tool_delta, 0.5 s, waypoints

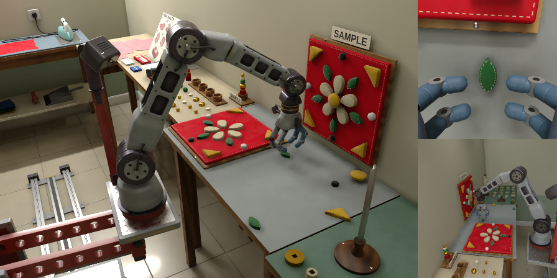R 246 720 1170, -1 100 0, 86 1 51, 42, tips 19 -29 131, 18 29 131, -18 28 130, -18 -28 130. Base. Camera 756, -3 50 87, 100 5 0

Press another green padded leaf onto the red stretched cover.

R495500512500500504499t500500500i500500500m500500500r500500500
